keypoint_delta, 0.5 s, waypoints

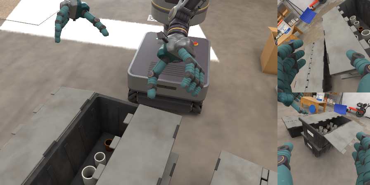R -271 564 1080, 33 32 -89, -90 -17 -39, 202, tips 0 -119 232, 37 116 235, 0 116 235, -37 116 235. L 135 581 677, -15 43 -89, -75 54 38, 141, tips 0 91 232, 37 -78 235, 0 -78 235, -37 -78 235. Camera 1213, 1 66 75, 100 -2 0

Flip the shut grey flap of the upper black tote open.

R500500499500500501501500500 L342511455600546537499570535t500480500i500523500m500523500r500523500
